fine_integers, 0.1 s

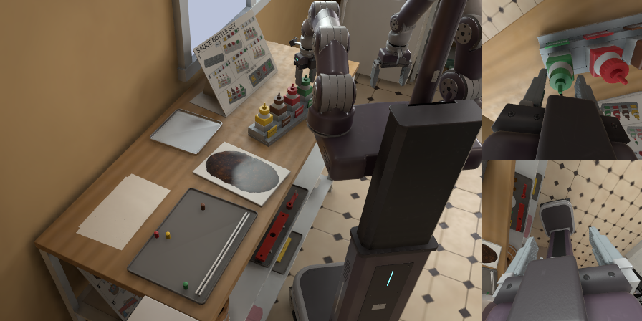R 335 -101 262, 0 0 -100, 0 -100 0, 94. L 581 125 125, -1 1 -100, -33 94 1, 52. Base. Camera -969 576 1165, 73 -9 -68, -12 -99 0
33547,-10102,26158,31407,1,-31,9400,58057,12453,12502,5298,-30879,-141,5191,0,0,0

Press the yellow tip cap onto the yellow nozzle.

33528,-10090,26164,31397,1,-14,9400,58093,12499,12766,5247,-30883,-109,5191,11,7,3
